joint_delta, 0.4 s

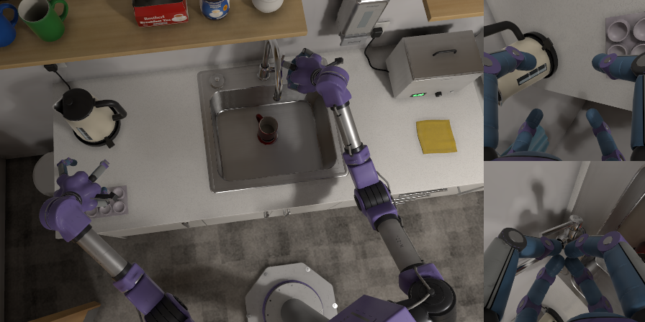R joints 49 19 69 44 -93 -110, 865 -442 1079, 66 -4 -75, -48 75 -46, 12, tips 0 -18 172, 13 0 170, 0 14 170, -12 0 170. L joints 70 13 42 55 -101 31, 899 360 1114, 50 -22 -84, -86 -20 -46, 107, tips 0 63 178, 64 0 179, 0 -64 178, -64 0 179. Camera 420 97 2381, 19 -14 -97, -56 -83 1

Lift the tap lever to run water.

R535496453481519480526t500489507i515500509m500515509r483500509 L499500501501499500501i500501500m500499501r500500500
